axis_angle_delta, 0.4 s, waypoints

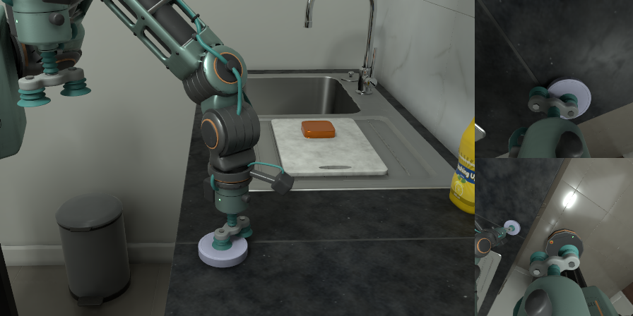R 533 24 1164, 0 0 -100, 0 -100 0, 40. L 565 263 877, 0 0 -100, 0 -100 0, 0. Camera 1021 -206 1325, -62 66 -42, 73 69 0

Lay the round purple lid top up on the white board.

right position: 0.0 0.0 0.0
left position: -0.1 0.1 -0.7; rotation: 0.36 -0.92 0.17 0.1
